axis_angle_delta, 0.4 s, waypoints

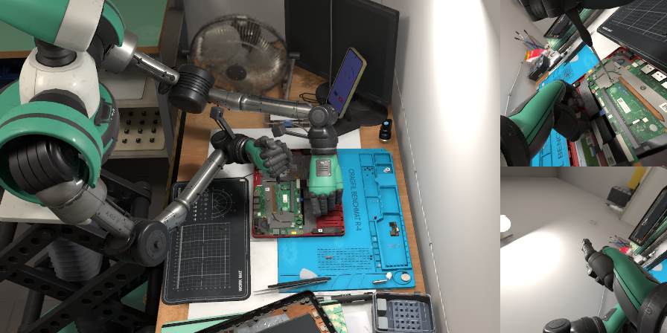R 516 -16 226, 93 -5 35, -11 -98 15, 0, tips 54 100 77, 23 46 56, 5 45 53, -12 42 46, -29 40 43. L 555 -10 10, 0 1 -100, 6 100 1, 1, tips 18 -35 106, 18 -59 108, 7 -43 74, -10 -40 65, -21 -39 59. Base. Camera 439 -1183 1246, -2 73 -68, 100 -3 -6

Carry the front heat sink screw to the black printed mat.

right position: 0.1 0.3 -0.3; rotation: 0.01 0.00 1.00 3.7; thumb: 0.1 0.0 0.0; index: -0.1 0.2 -0.1; middle: 0.0 0.2 -0.1; ring: 0.0 0.2 -0.1; little: 0.0 0.1 0.0
left position: -0.1 0.1 -0.7; rotation: 0.90 0.41 0.14 0.5; gripper: 0.3; thumb: 0.0 0.0 0.0; index: -0.1 -0.3 0.3; middle: 0.0 0.0 0.1; ring: 0.0 0.0 0.0; little: 0.1 0.1 -0.1
base: 0.0 0.0 0.0
